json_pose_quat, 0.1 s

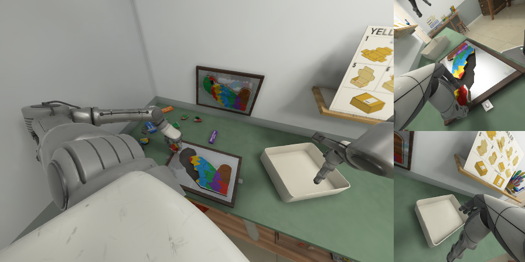R 561 -24 305, 0 0 -100, 100 0 0, 104, tips 9 -10 133, 25 112 135, 7 113 135, -11 113 131. L 315 507 70, 0 1 -100, -48 88 1, 29, tips 13 -18 134, 16 -77 135, 7 -48 70, -11 -46 62. Base. Head 50 47. Camera 105 64 720, 44 52 -73, 77 -64 0
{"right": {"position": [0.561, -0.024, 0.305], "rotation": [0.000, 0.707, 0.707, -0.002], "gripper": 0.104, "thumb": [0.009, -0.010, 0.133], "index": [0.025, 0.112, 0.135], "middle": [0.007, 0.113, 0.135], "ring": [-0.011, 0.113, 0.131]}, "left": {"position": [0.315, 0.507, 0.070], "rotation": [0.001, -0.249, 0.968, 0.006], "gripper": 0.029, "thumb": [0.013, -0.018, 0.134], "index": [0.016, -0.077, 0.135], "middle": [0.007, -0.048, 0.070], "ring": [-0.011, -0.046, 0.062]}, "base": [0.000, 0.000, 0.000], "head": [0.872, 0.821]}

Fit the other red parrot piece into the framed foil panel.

{"right": {"rotation": [0.000, 0.707, 0.707, -0.001]}, "left": {"position": [0.314, 0.436, 0.065], "rotation": [-0.002, -0.096, 0.995, 0.001], "gripper": 0.014, "thumb": [0.013, -0.025, 0.133], "index": [0.017, -0.070, 0.134], "ring": [-0.011, -0.045, 0.062]}}
